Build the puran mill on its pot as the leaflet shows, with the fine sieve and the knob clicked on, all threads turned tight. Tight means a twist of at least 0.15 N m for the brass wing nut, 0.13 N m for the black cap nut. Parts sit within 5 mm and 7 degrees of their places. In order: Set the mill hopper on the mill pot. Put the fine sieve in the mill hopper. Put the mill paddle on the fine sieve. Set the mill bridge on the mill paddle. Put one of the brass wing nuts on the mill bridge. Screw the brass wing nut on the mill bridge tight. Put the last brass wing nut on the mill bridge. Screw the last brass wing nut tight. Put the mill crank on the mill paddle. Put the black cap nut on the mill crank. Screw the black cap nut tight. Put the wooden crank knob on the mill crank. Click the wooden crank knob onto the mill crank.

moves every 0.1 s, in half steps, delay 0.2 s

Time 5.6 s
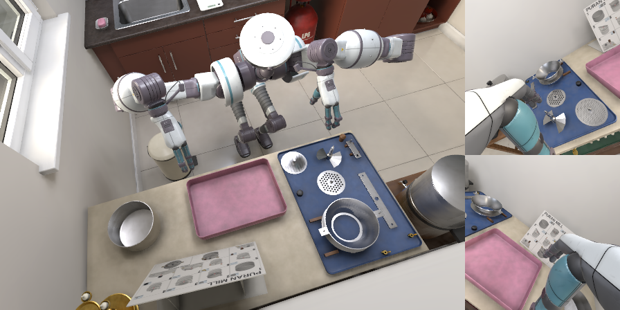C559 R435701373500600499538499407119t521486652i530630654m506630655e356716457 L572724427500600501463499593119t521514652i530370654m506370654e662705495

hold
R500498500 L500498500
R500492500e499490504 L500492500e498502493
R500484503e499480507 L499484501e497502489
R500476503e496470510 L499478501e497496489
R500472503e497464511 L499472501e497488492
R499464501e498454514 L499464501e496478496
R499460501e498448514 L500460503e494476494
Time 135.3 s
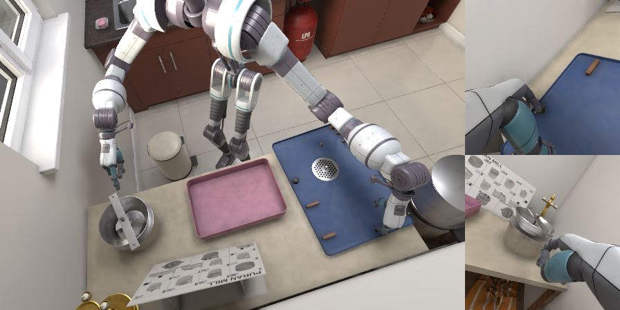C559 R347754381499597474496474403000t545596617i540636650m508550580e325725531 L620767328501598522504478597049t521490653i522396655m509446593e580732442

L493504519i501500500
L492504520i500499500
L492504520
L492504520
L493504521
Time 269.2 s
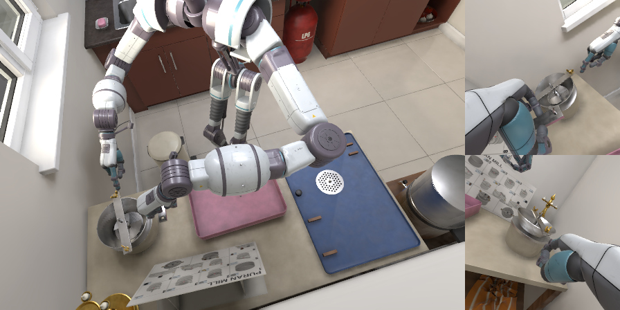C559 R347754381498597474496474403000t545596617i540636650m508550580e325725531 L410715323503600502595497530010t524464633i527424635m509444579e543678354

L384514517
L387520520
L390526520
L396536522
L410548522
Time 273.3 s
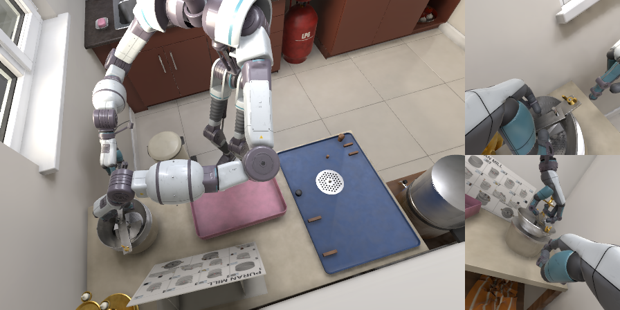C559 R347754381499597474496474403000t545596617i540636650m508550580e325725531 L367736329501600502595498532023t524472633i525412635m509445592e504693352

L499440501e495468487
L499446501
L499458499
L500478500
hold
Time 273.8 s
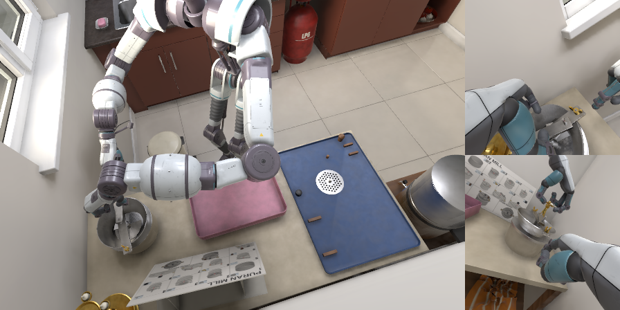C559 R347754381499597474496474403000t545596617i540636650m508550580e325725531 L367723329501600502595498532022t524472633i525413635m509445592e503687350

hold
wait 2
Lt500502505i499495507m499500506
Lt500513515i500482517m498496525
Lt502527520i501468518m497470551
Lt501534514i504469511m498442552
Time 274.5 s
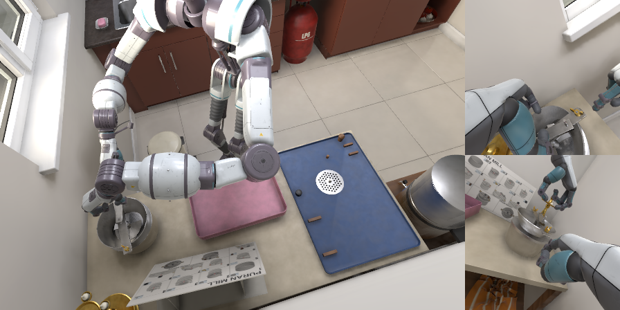C559 R347754381499597474496474403000t545596617i540636650m508550580e325725531 L367722329501600502595498532030t524475640i524405644m508446602e503687349

Lt497528504i502481502m499432533
Li504493499
Lt497507498i503496499m500477501
hold
hold
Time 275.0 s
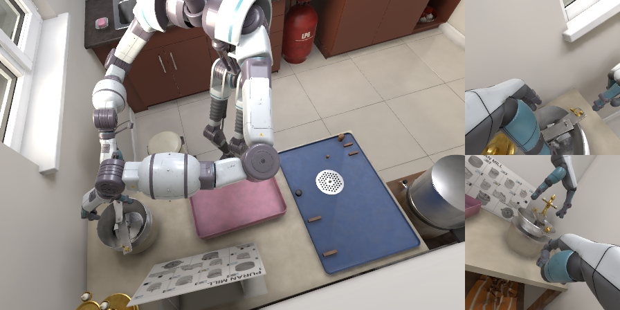C559 R347754381499597474496474403000t545596617i540636650m508550580e325725531 L367722329501600502595498532118t522512653i528374654m506374655e503687349

Le496514504
Le488540516
Le479562527
L499500501e474568533
Le470568535
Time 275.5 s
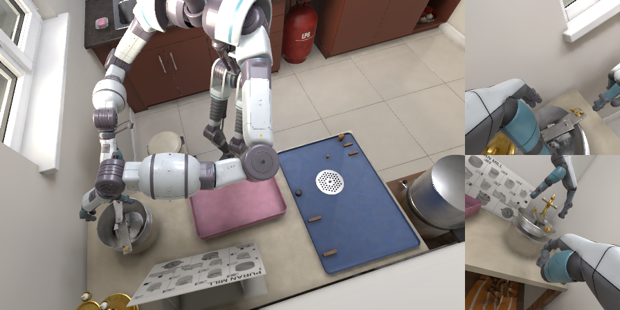C559 R347754381499597474496474403000t545596617i540636650m508550580e325725531 L367722329501600502595498532119t522514652i530370653m506370655e501693352

Le467568538
L500500500e463566539
Le460562542
L499500501e454558545
Le454552545
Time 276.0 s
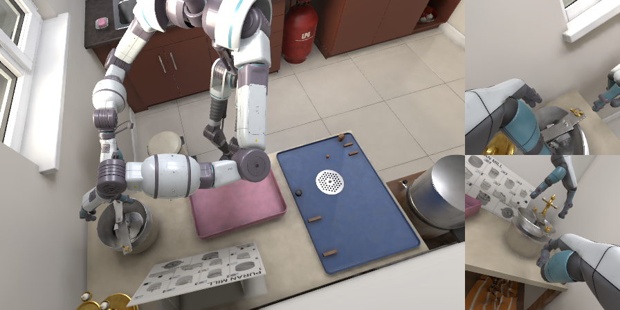C559 R347754381499597474496474403000t545596617i540636650m508550580e325725531 L367722329501600503595499532119t522514652i530370653m506370655e493710362

hold
Le486514512
hold
hold
hold
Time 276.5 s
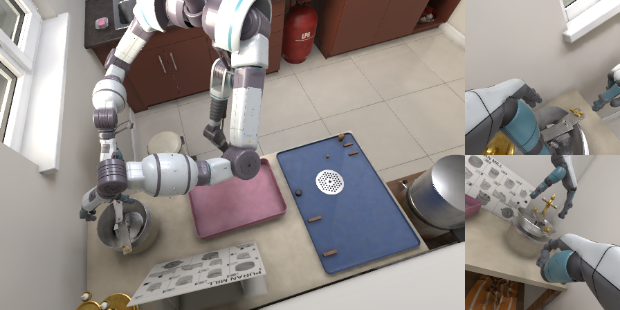C559 R347754381499597474496474403000t545596617i540636650m508550580e325725531 L367722329501600502595498532119t522514652i530370653m506370655e486718368

L514502502t500499500i500505501m500502499
L533506503500498500500t500496501i500509501m500505499
L565508504500492500500t500493501i500511501m500508500
L591510504500486500500t500490501i500510500m500510500
L610508500500480500500t499489500i500510500m500511500
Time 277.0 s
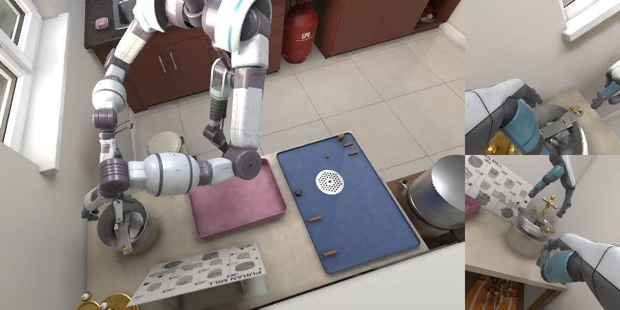C559 R347754381499597474496474403000t545596617i540636650m508550580e325725531 L371723330501600502594498533115t522511653i530378655m506373654e492720369

L616508497503476500500t499489500i500510500m500511500
L617504493503474500500t499490500i500510500m500510500
L617502490501474499500t500490500i500511500m500510500
L617500490499474499500t500489500i500511500m500511500
L617498490500474500500t500489500i500511500m500511500
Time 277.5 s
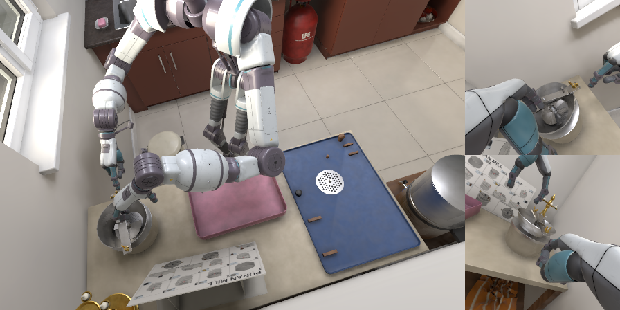C559 R347754381499597474496474404000t545596617i540636650m508550580e325725531 L399724330500600502586499550082t521494653i530394655m506390654e518724374

L617496490501474499500t500489500i500511500m500511500
L619494489501472499500t500490500i500505500m500511500
L619494492500472497500t500491500i500505500m500506500
L619494494500474497500t500498500m500505500e593488539
L617492496501474499500t500497500m500504500
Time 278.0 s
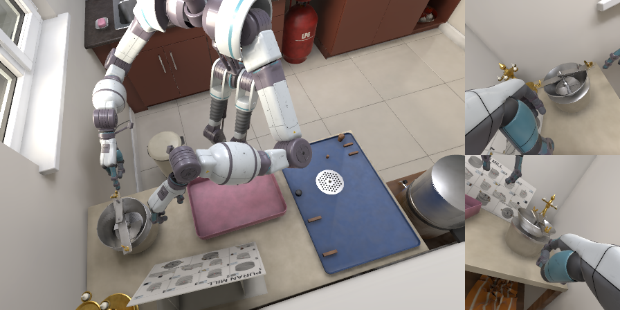C559 R347754381499597474496474404000t545596617i540636650m508550580e325725531 L429723328499600502572499569050t521478653i530409655m506407654e544723382

L617492499501474499500t500501500m499500500
L619494503501472499500t501493499i500505499m500501500
L618492507499472499500t500499500i500501500m500501500
L618494510499472499500t500498500i500501500m500501500e581486563
L618494513500474497500t500493499i500503499m500503499e571492568
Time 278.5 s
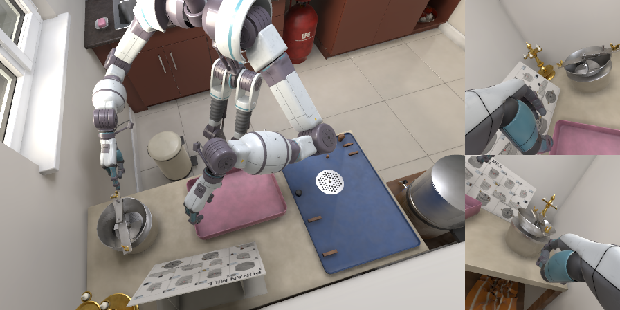C559 R347754381499597474496474404000t545596617i540636650m508550580e325725531 L462721328499600501552499585040t522472653i530414654m506411654e568718395

L616496517501474499500t500499500i500498500m500501500e561500575
L616494520501472499500e553504581
L617498526500472497500m500499501e543512588
L615502530500472497500
L614506534501474499500
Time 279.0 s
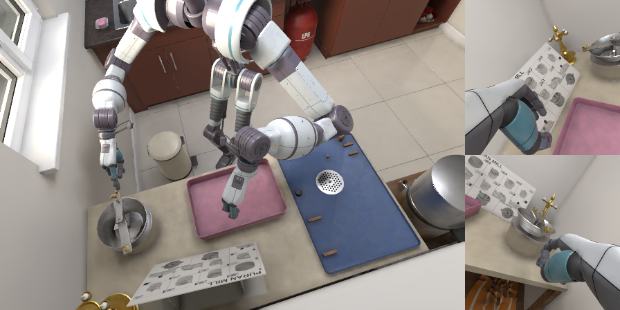C559 R347754381499597474496474404000t545596617i540636650m508550580e325725531 L491719333499600500531500595039t521471653i530412654m506412654e583719415

L611508537501474499500
L611514540501472496500
L609522546501472496500
L606530548501472499500
L600538551501472499500
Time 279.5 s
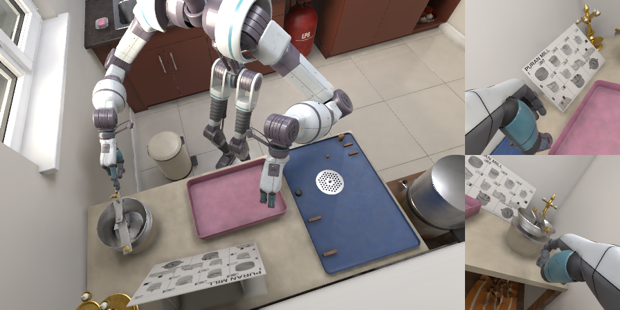C559 R347754381499597474496474404000t545596617i540636650m508550580e325725531 L516721342499600500511500599040t521472653i530412654m506412655e587726442

L593552550501472499500
L585566550500474497500
L570584545500474497500
L555596538500474497500
L535600527501478499500
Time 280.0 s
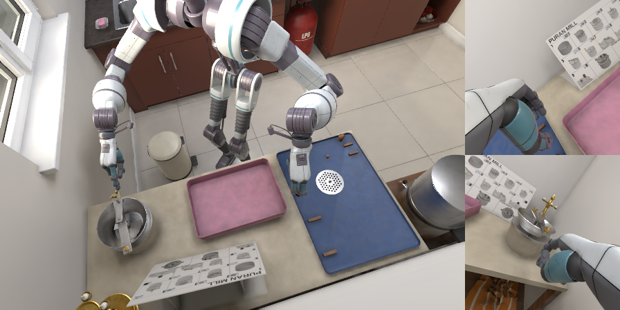C559 R347754381499597474496474403000t545596617i540636650m508550580e325725531 L539732354499600500487500599040t521472653i530412654m506412655e582732474

L519594518501484499500
L509572508
L503548503
L500524500
hold
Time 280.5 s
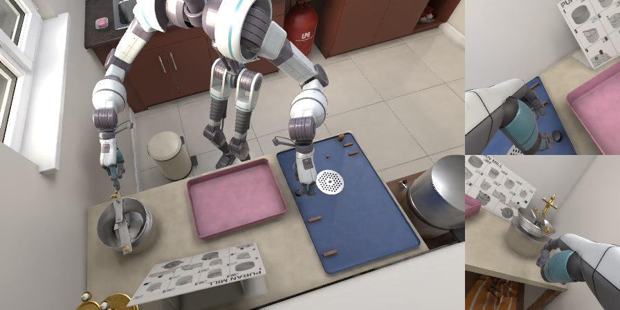C559 R347754381499597474496474403000t545596617i540636650m508550580e325725531 L546754359500600500473500596040t521472653i530412654m506412655e573736489

L500502500
hold
hold
L501514501
L501532501
L500554503
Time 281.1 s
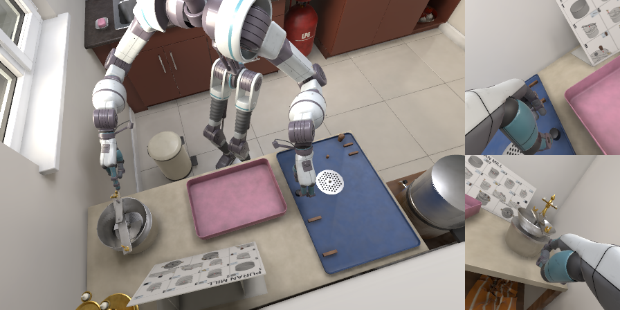C559 R347754381499597474496474403000t545596617i540636650m508550580e325725531 L546756359500600500474500596040t521472653i530412654m506412655e573736489

L500564503
L501558501
L501544501
L500528500
L499518501
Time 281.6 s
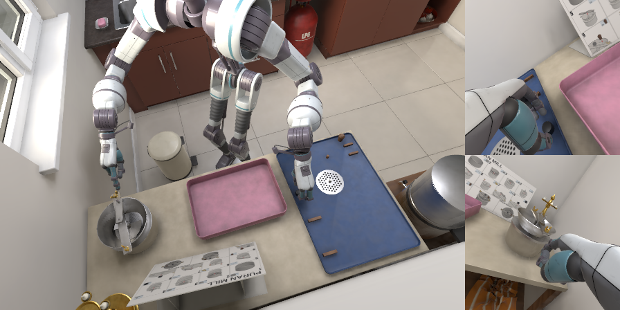C559 R347754381499597474496474403000t545596617i540636650m508550580e325725531 L547770360500600501473500596040t521472653i530412654m506412655e568738494

hold
L500504500
hold
hold
hold
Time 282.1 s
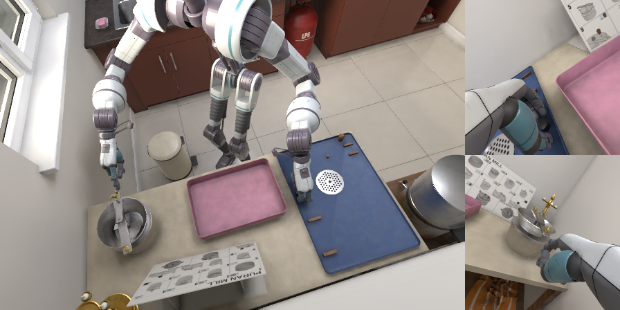C559 R347754381499597474496474403000t545596617i540636650m508550580e325725531 L547772360500600500473500596040t521472653i530412654m506412655e567738495

Lt500497500i500503500m500504500
Lt500495500i500504500m500506500
Li500504500
Lt500496500i500504500m500506500
Lt500496500i500504500m500506500
Li500504500m500506500
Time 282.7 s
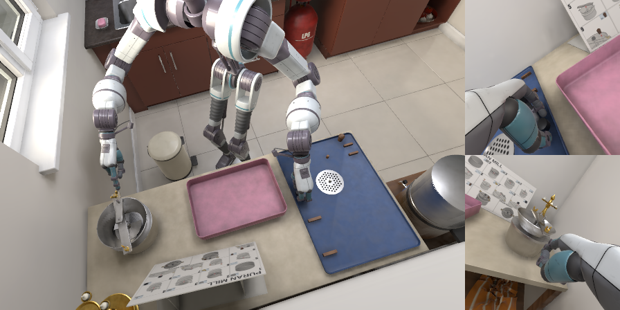C559 R347754381499597474496474403000t545596617i540636650m508550580e325725531 L547772360500600500473500596028t521466653i530417654m506419655e567739495

Lt500497500i500504500m500506500
Lt500496500i500504500m500506500
Lt500501500i500505500m500501499
Lt500497499i500501500m500502499
Lt500491497i500504498m500503498
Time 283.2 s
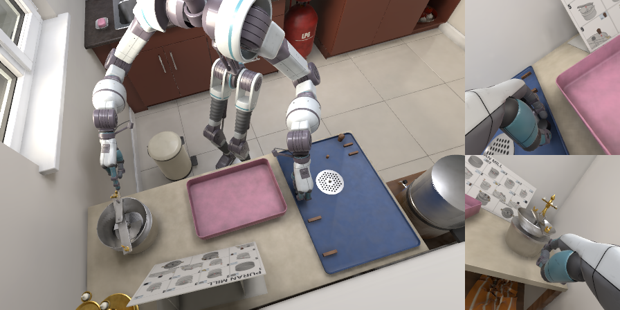C559 R347754381499597474496474403000t545596617i540636650m508550580e325725531 L547772360500600500473500596022t522466654i530422655m506425655e567738495

Lt501486497i500505498m500504499
L500496500t501490498
L500492500
L500486500
L500478500t500491498
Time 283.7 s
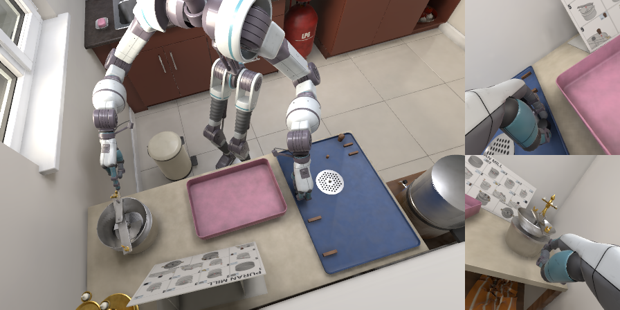C559 R347754381499597474496474403000t545596617i540636650m508550580e325725531 L547771360500600500473500596019t522463653i530422654m505425655e568738495

L500468500
L500460500
L501458499500498500500
L501458499e517492485
L500470500
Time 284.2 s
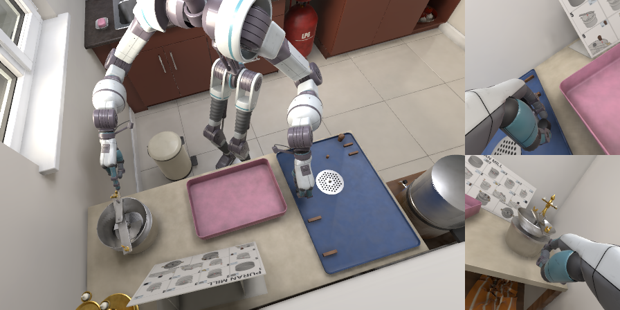C559 R347754381499597474496474403000t545596617i540636650m508550580e325725531 L547763360500600500473500596019t522463653i530422654m505425655e570738493

hold
hold
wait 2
R507490496 L499484499
R515478490500502500500 L498464496
R526454481496506502500 L493436487500502500500m501504498
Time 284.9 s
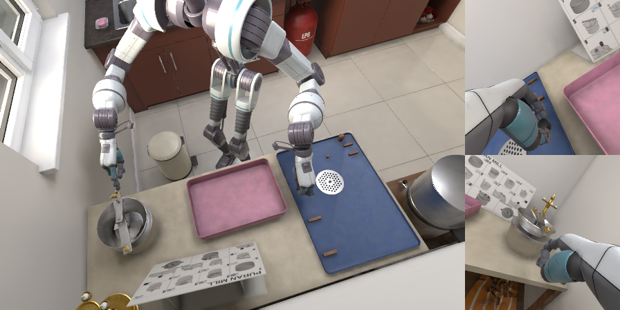C559 R347754381499597474496474403000t545596617i540636650m508550580e326725530 L547760360500600500473500596019t522463653i530422654m505425655e572737491

R536434477492510500500 L487418479
R543416472490514502500 L474404464500504500500
R547410471490516502500 L462406450500506500500e534492378
R552412469489516503500 L449414438t500489497i500506498e529488359
R557422466487516502500 L442426431503504500500t500490498
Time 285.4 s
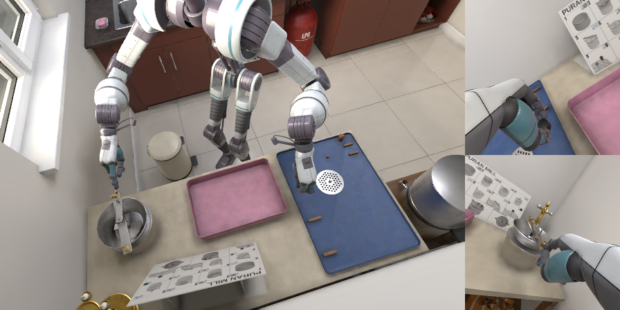C559 R355739375496595469489469406000t545596617i540636650m508550580e330730520 L543741355500600500475500597019t522463653i530422654m506426655e578735472

R561446459489516503500 L432434427503506500500t500491498i500505499
R560484458490514502500 L429442427t500489497
R549522461492512503500 L422450425500506500500t500488496i499506498
R532546467494508503500e548532485 L416454428499506501500t500486496i499508498m500505498
R514550474496506502500e530520498 L411460431499506501500
